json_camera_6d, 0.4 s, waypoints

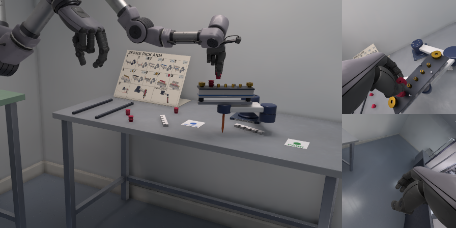R -204 -134 987, -3 96 28, 89 15 -44, 32, tips 15 23 124, 23 71 125, 5 71 125, -11 40 66, -27 37 59. L 203 -175 1648, -3 96 28, -12 27 -95, 12, tips 15 -32 124, 22 -59 125, 5 -58 125, -12 -43 56, -28 -40 51. Base. Camera 564, 3 -96 -28
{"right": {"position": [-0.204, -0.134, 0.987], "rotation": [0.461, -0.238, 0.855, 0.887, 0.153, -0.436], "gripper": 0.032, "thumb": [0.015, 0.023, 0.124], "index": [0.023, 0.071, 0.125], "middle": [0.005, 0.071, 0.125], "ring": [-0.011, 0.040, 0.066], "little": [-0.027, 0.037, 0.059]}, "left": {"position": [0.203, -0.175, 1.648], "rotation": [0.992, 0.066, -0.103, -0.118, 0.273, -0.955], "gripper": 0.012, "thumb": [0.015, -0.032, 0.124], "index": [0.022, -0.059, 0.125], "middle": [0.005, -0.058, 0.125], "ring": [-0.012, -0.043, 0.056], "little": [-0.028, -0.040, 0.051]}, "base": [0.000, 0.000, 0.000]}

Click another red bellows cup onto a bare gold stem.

{"right": {"position": [-0.204, -0.134, 0.987], "rotation": [0.461, -0.239, 0.855, 0.887, 0.154, -0.436], "gripper": 0.032, "thumb": [0.015, 0.023, 0.124], "index": [0.023, 0.070, 0.125], "middle": [0.005, 0.071, 0.125], "ring": [-0.012, 0.040, 0.065], "little": [-0.027, 0.038, 0.059]}, "left": {"position": [0.204, -0.169, 1.648], "rotation": [0.993, 0.062, -0.105, -0.118, 0.270, -0.956], "gripper": 0.000, "thumb": [0.016, -0.053, 0.116], "index": [0.021, -0.050, 0.121], "middle": [0.005, -0.046, 0.119], "ring": [-0.012, -0.043, 0.056], "little": [-0.027, -0.039, 0.052]}, "base": [0.000, 0.001, 0.000]}
